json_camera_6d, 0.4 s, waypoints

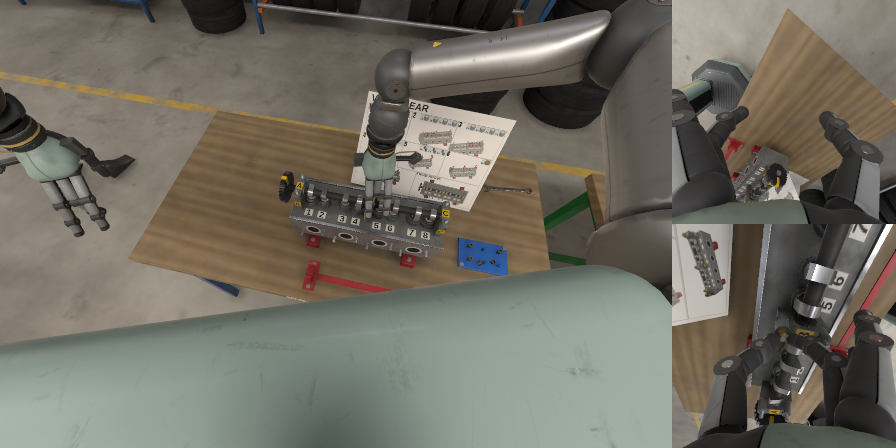R 97 -98 695, -1 44 90, 9 89 -44, 7, tips 0 -14 145, 23 82 144, 0 11 146, -23 86 142. L -504 -73 554, -1 44 90, -29 -86 42, 83, tips 0 52 145, 23 -102 130, 0 -49 146, -23 -102 129. Base. Camera 781, 0 -44 -90
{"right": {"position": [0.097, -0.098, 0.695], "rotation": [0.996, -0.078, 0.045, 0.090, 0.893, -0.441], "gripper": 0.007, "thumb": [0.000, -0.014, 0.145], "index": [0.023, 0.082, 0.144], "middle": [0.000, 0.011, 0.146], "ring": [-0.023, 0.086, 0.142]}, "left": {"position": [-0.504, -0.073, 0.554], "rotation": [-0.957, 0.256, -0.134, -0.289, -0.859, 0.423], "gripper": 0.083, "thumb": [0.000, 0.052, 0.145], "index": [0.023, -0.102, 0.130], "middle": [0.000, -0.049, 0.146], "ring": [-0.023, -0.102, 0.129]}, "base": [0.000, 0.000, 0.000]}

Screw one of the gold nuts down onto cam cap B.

{"right": {"position": [0.101, -0.098, 0.695], "rotation": [0.705, 0.637, -0.312, -0.710, 0.632, -0.311], "gripper": 0.000, "thumb": [0.000, -0.004, 0.141], "index": [0.023, 0.082, 0.144], "middle": [0.000, -0.002, 0.140], "ring": [-0.023, 0.082, 0.144]}, "left": {"position": [-0.503, -0.073, 0.553], "rotation": [-0.957, 0.255, -0.135, -0.289, -0.859, 0.423], "gripper": 0.084, "thumb": [0.000, 0.052, 0.145], "index": [0.023, -0.102, 0.130], "middle": [0.000, -0.049, 0.146], "ring": [-0.023, -0.102, 0.130]}, "base": [0.000, 0.000, -0.001]}
